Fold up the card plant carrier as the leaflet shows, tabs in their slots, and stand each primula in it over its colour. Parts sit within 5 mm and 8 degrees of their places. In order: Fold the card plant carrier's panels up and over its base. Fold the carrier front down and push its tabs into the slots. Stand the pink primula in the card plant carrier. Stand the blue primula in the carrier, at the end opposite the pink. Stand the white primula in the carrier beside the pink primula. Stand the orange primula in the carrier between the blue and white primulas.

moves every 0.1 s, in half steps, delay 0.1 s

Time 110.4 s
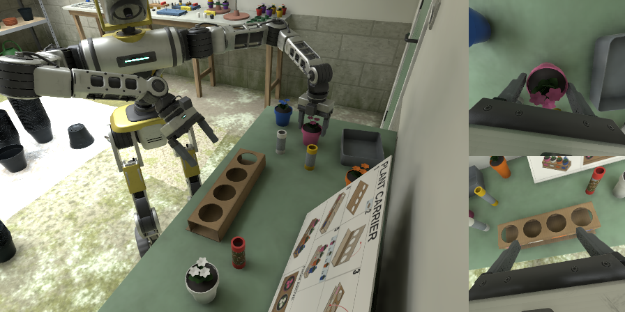C537 R471629420558577472456500410110e378563406 L561653480500600500579500438078e533584544

L500500500500500500492
L500500500
hold
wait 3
L500476500
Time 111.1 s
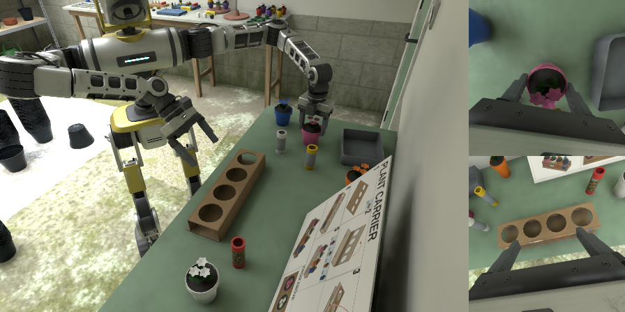C537 R471629420558577472456500410110e378563406 L561653480500600500578500438072e533584544

L500448500
L498424499
L495412496
L485410490
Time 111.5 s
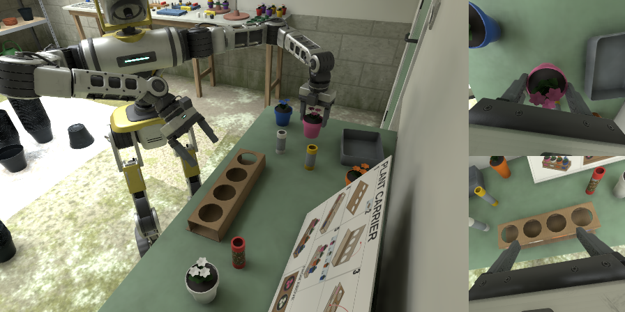C537 R471629420558577472456500410110e378563406 L561641480500600500578500438072e532583546

L468416482
L445430466
L424448453
L411472445
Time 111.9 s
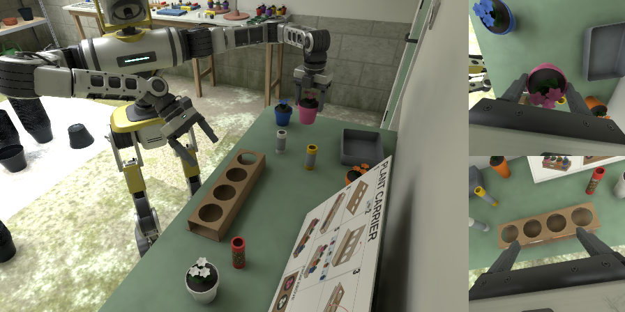C537 R471629420558577472456500410110e378563406 L552625474500600500579500438072e533582544

L402490440
L399498440
L397498439e511478439
L397500439e510472431
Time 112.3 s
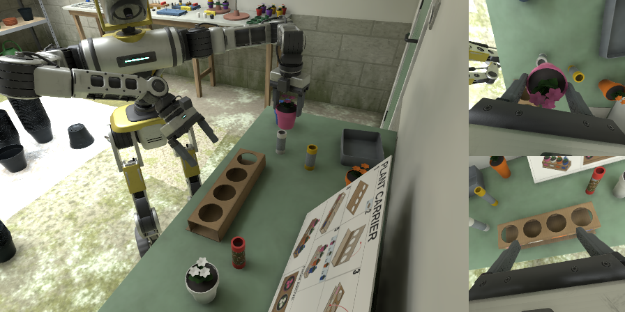C537 R471629420558577472456500410110e378563406 L532623462500600500578500438072e536580534

L399500440e508474424
L405500443e503478417
L411500448e498476418
L429500457499498502500
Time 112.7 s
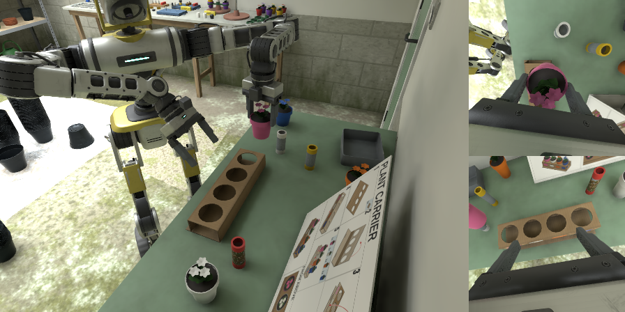C537 R471629420558577472456500410110e378563406 L510623449500600500578500438072e538574518

L450498469
L476498485
hold
L500500500
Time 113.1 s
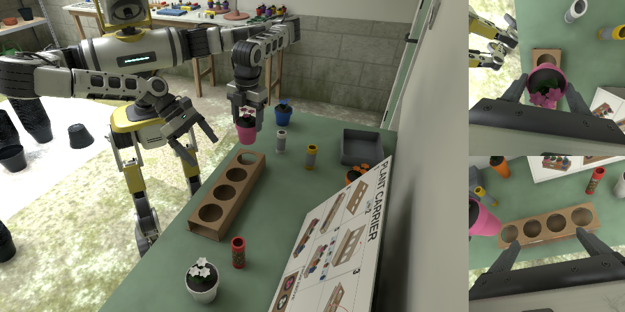C537 R471629420558577472456500410110e378563406 L501623444500600500579500439072e537572507

hold
R497500497500502500486 L500504500
R478502482504508501500 L501522498
R455504466509516505500 L500546500
R429506444514524509500 L498560499
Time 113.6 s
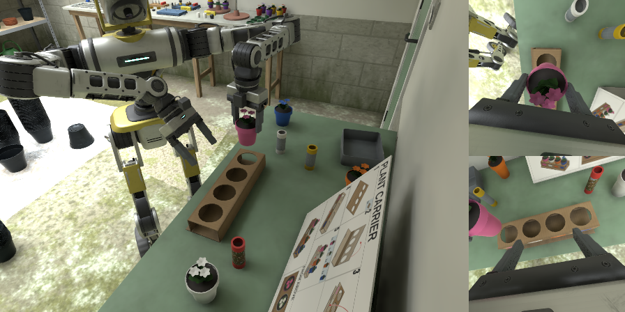C537 R470629419557577471454501411096e377563406 L501625444500600500579500439072e537572507

R414506432518530510500 L500564500
R404506424520536511500 L500562500
R400508423520536511500 L499560502
R399508422520536511500 L499552502
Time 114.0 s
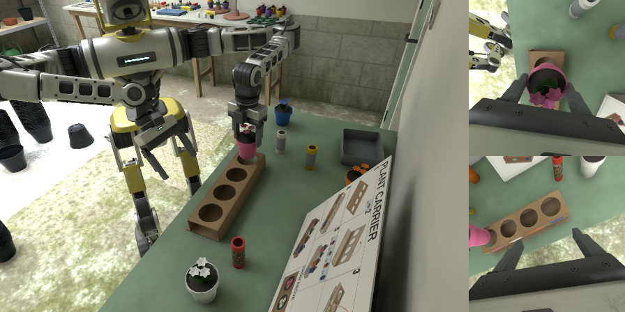C537 R452630405545584470436508424096e361562404 L501638444500600500579500439072e537577506

R397508421520536511500e424500510 L498544499e499508492
R399508422520538511500e433500512 L500534500
R400508423520538511500e440504513 L500526500
R400506423520536511500 L500524500
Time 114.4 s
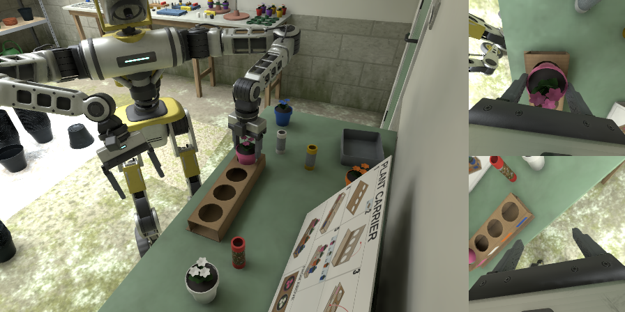C537 R430632388531591473417512446096e344563405 L501648444500600500579500439072e537579505

R399506425518536512500 L500522500
R399508425521536512500 L500514500
R400508426521536512500 L500504500500500500517
R402506424520536511500 L500500500
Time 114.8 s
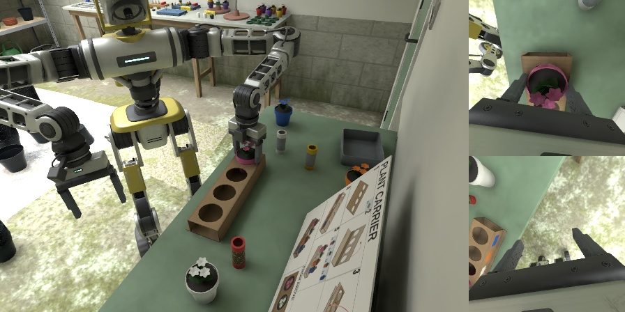C537 R412633374518596479406511468096e334566408 L501652444500600500579500439072e537581505

R403504426518536512500e497506500
R405506430518536512500e509504495
R413504436515532510500 L500496500
R429504447512526507500 L500476500
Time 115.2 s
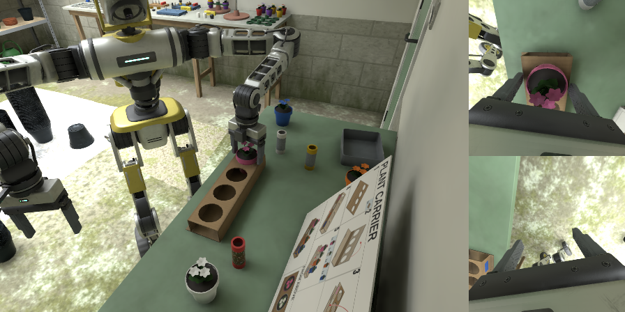C537 R388634356505600493400505499096e332568408 L501653444500600500579500439089e537581504

R451502462509518505500 L502450501
R475500480505510504500 L509428508503504497500
R492500494 L518420520506510492507
L534432541511522486500
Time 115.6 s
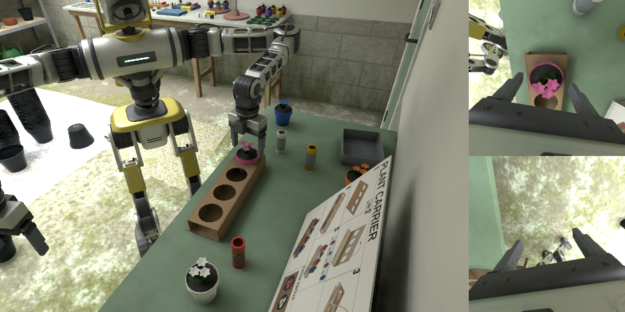C537 R377635348501600500401501514096e335570406 L502643444500600500578500438089e537578506

L550456562518532481500
L560484572521538478500
L561504571521538478500
L550510556518530481500
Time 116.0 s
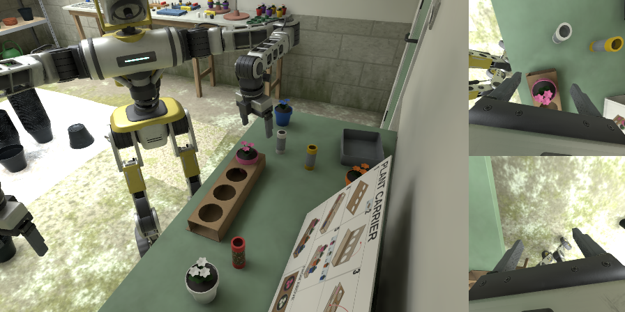C537 R376635348500600500401500514096e335570406 L512633456514599509563498423096e538576514

L535508539511520486500
L518504520506510492500
hold
hold
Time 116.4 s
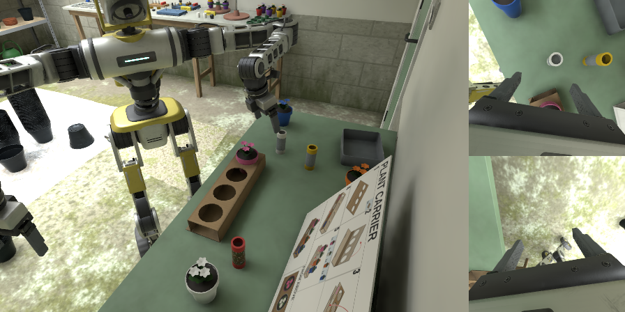C537 R376635348500600500401500514096e335570406 L519635465526595515550500413096e538578521

L500500500
hold
B501500503
B504500513
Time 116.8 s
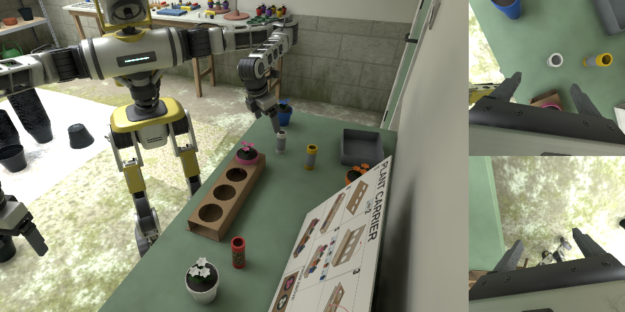C537 R377635348500600500401500514096e335570406 L520635465527595515550500413096e538578521

B507500528
R504500498 B511500543
L502502501 B514501555
R503500500 B517501564
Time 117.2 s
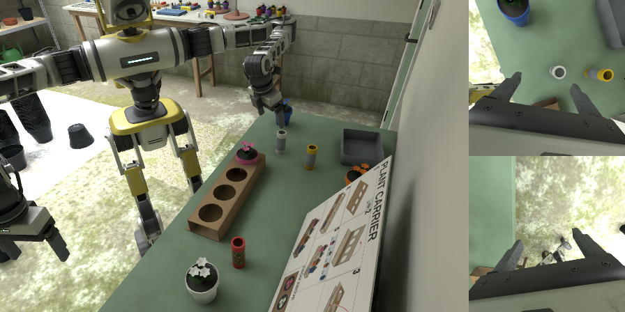C537 R393635342500600500400500504096e344570399 L524634473525595518558500418096e537578528

B519501570
R502500501 L500500503 B520501573
B519502573
B518502570
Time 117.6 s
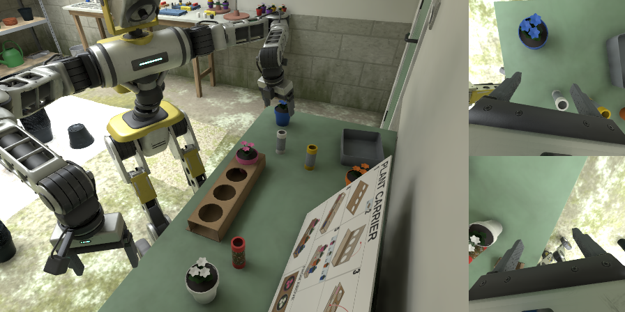C537 R433635336500600500401500483096e372570381 L533635491521595523574500432096e534578547

B517501564
B514500555
L500500497 B511500543
B507500529
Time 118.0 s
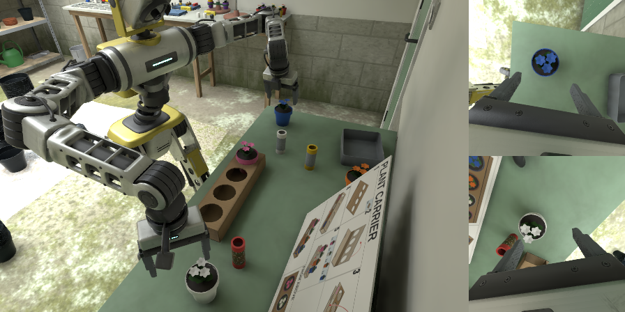C537 R464635337500600500405500467096e400570370 L537635507517595526584500445096e527578565

R498500499 B504500514
R495500496 L500498497
hold
hold
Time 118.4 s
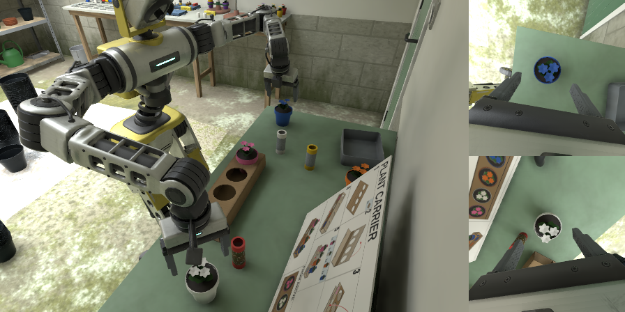C537 R473635338500600500407500462096e408570368 L538635512515595527587500450096e525578569

hold
R500500500 L503520505
L507540511
L509552515500502500500
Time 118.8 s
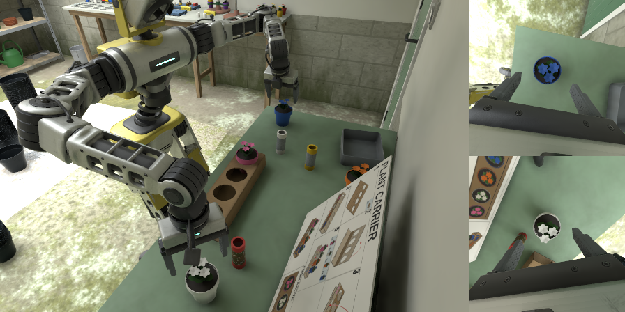C537 R473635338500600500407500462096e408570368 L538637512515595527587500450096e525578569

L509554515
L507550514
L507542511
L508534509
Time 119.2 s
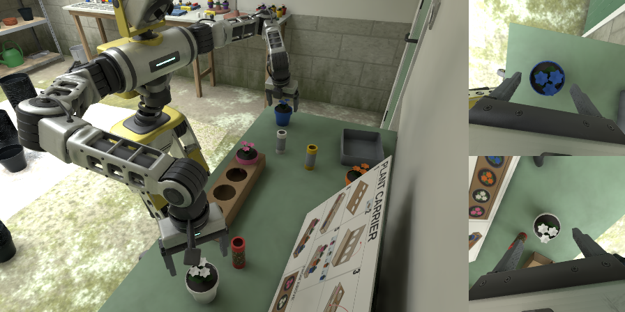C537 R473635338500600500407500462096e408570368 L540648515515595527586500449096e524581571

L506528508500500500482
L502516504
hold
L500500500
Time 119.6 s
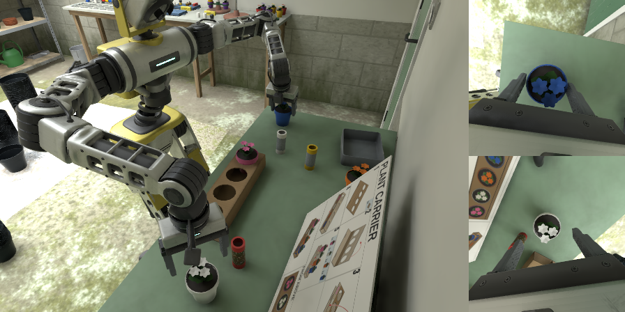C537 R473635338500600500407500462096e408570368 L541653516515595527586500449078e524583571

L500500500500502500491
hold
L500500500500500500500
hold
L500494500
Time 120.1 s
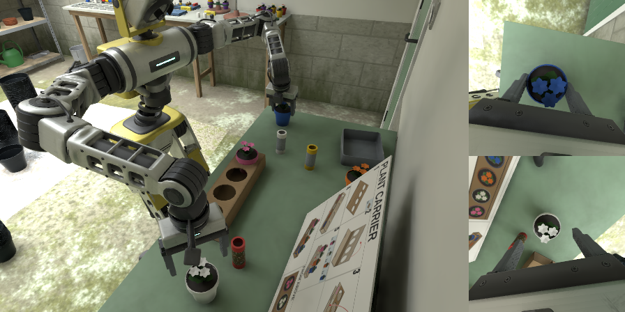C537 R473635338500600500407500462096e408570368 L541653516515595527586500449071e524583571

L500472500
L500442500
L498416496
L498404490500504500500
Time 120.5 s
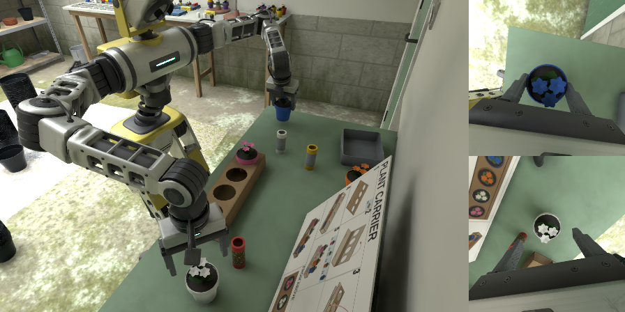C537 R473635338500600500407500462096e408570368 L541645516515595527586500449071e523582572

L489406475500514500500
L479416457500524500500e518468471
L468436435500534500500
L462458417501542498500
